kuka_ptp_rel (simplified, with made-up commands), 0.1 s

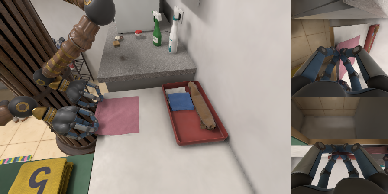R joints 93 72 -140 144 3 -49 10, 460 -225 846, 62 30 -72, 16 85 49, 10, tips 0 -16 175, 11 -2 174, 0 13 175, -11 1 174. L joints -23 89 -133 122 62 -103 45, 385 -56 846, 67 30 -68, 14 85 51, 3, tips 0 13 175, 11 -1 174, 0 -10 174, -10 2 174. Torso joints 347. Base. Camera 834 -444 1419, -26 62 -74, 94 33 -5

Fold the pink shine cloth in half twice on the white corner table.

R: PTP_REL {A1 -1.74, A2 0.51, A3 1.54, A4 0.47, A5 1.98, A6 -2.09, A7 0.14}
R: GRIP(0.0)
L: PTP_REL {A1 2.38, A2 1.17, A3 1.09, A4 1.19, A5 0.14, A6 2.26, A7 -2.18}
L: GRIP(0.0)
